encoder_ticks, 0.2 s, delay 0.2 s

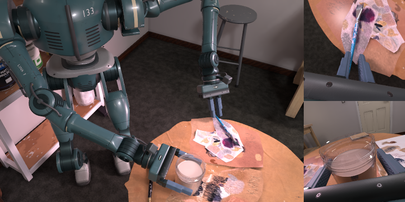R joints 56 -17 -78 35 -114 -9 -13, 607 264 69, 62 78 -9, 78 -62 0, 95. L joints 42 106 -83 121 -140 20 -124, 356 474 24, 60 1 -80, 3 -100 1, 17. Torso joints 299. Camera 963 26 746, -70 21 -68, 28 96 1
2684,1855,1159,2449,756,1942,1903,95,2532,3250,1106,3425,450,2275,632,17,299

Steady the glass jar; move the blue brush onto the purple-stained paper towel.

2673,1860,1183,2465,756,1953,1874,110,2528,3252,1112,3426,458,2276,626,17,299
